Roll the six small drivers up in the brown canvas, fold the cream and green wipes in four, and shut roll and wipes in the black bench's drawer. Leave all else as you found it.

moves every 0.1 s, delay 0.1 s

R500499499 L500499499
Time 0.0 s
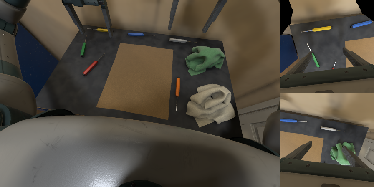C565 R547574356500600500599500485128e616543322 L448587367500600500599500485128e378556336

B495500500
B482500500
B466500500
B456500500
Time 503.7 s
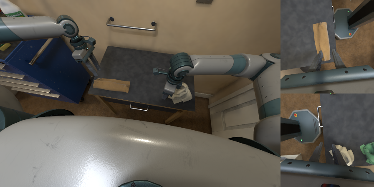C565 R537647314500600499541501591039e622584312 L433640349515597483486485402039e356553314

R515503500500523500500 L521501497502499500500
R516503500500523500497 L521501497502499500497
R516503499500523500497 L521501496502498499500
R516502499501523500500 L521501496
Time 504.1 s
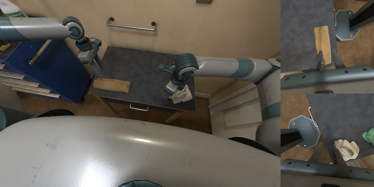C565 R543649314500600499567501574036e628586306 L441641348515598485488487402036e359554318

R515502499501523500500 L521501497502498500500e511500513
R515503499500523500500 L521501497e512500514
R515503499500522500500 L521501497502499500500e513500514
R515503499500522500500 L520501497502498500500e513502513
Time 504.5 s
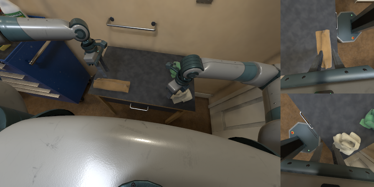C565 R548650314499600500584501554036e633587301 L448641348515598487490488401036e363554323

R515502499500523500500 L520502496e511502512
R514502499500523500500 L520501496502498499500e513503512
R515503500500523500500 L520502496e514501513
R515503500500523500500 L521501497502499500500e515502514
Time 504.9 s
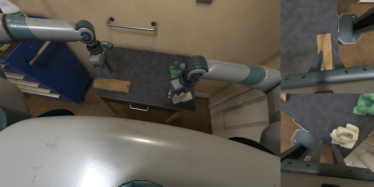C565 R553651315499600500596501529036e636588296 L455642347516598489492490401036e367555326

R515503500500523499500 L520501497502499500500
R515502499500522499497 L521501497502498500497
R515502499500522500497 L520501496
R515502499500523500500 L520502496501498499500
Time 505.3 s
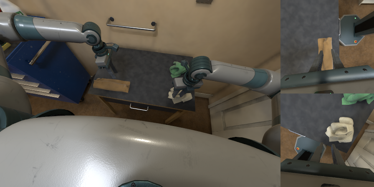C565 R558652315500600500600500503033e640589291 L461643346516598492494492400033e372556331

R514502499500523500500 L520502496501498499500
R514503499500523500500 L521502496
R514503499500523500500 L521501497502499500500
R515503499500523500500 L520501497502499500500
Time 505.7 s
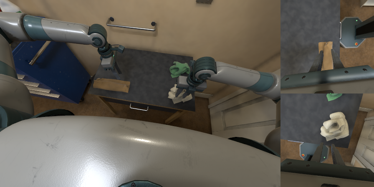C565 R562653315499600500597500476033e643590286 L468644345517598493496493400033e377557335

R515502500501523500500 L520501497502498500500
R514502500501522500500e508497488 L520501497502498500500
R514502499500522500500 L520501497502498500500
R514502499500523500500 L520501497502499499497
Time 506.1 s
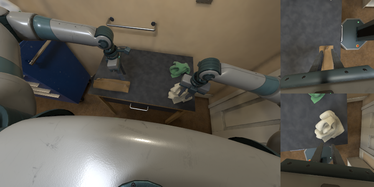C565 R567654315499600500589501454033e645590282 L474644345517598495498495400033e381558338

R515502499500523500500 L520502496502499499497
R515502500500523500500 L520502496502499499500e520502511
R514503500500523500500 L520502496502498500500
R514503499500523499497 L520501497
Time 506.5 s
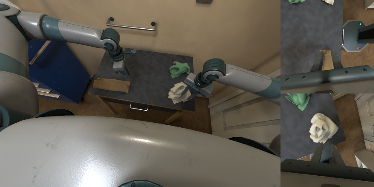C565 R572655315499600500573501432033e648589278 L481645344517598497499498400030e387560341

R514503499500523499500 L519501497501498500500
R514502499500522500500 L519501497
R512501499500518500500 L516501497502499500500
R509501499500514500500 L512501497502499500500
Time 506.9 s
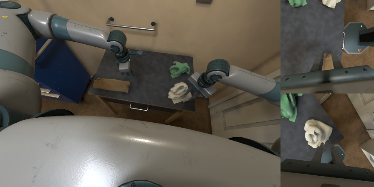C565 R577656315500600500550500413030e651589272 L489646343517599499501499400030e395561346

L507500498
hold
hold
hold
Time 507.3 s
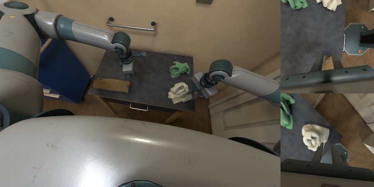C565 R579656315500600500541500409030e651589271 L491646343517599501502500400030e397561346

hold
hold
L498499499
R499499499
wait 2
